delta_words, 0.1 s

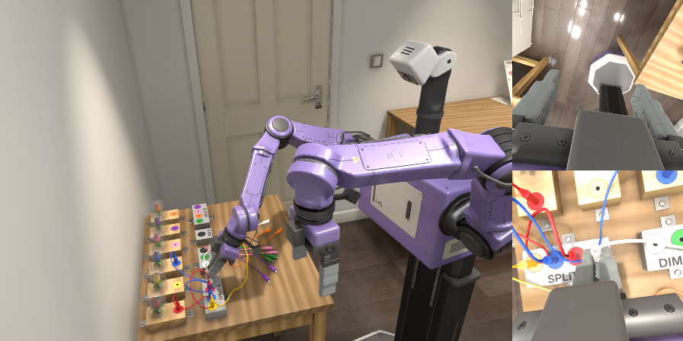R -182 813 878, -55 83 -12, -22 0 98, 10. L 78 500 534, 0 100 0, -36 0 93, 94. Base. Camera 882, -3 47 88, 100 6 0

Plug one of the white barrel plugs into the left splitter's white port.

R right 0 close 10 L right 0 B500500500
